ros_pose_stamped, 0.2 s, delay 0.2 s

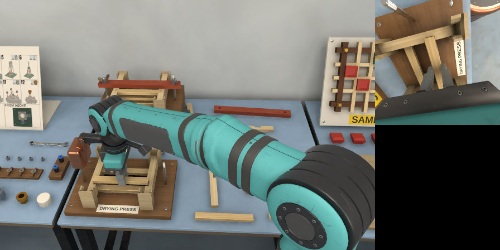R 485 361 72, 0 0 -100, -99 14 0, 19. Camera -200 213 802, 78 -5 -63, -8 -100 -2
pose: {position: {x: 0.4854, y: 0.3611, z: 0.0717}, orientation: {x: 0.655, y: -0.755, z: 0.001, w: 0.002}}
gripper: {position: 0.0190}

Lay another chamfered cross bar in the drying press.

pose: {position: {x: 0.4857, y: 0.3612, z: 0.0554}, orientation: {x: 0.655, y: -0.756, z: 0.001, w: 0.001}}
gripper: {position: 0.0110}
